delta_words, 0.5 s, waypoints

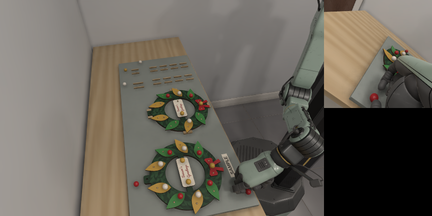R 277 747 311, -2 100 0, -98 -2 -18, 13, tips 23 33 129, 23 79 131, 8 52 90, -13 49 79. Base. Camera 1636, -2 72 69, 100 3 0

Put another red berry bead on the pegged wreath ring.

R down 20 tipaway 0 open 1t500500500i500500500m500500499r500499499 B500500500
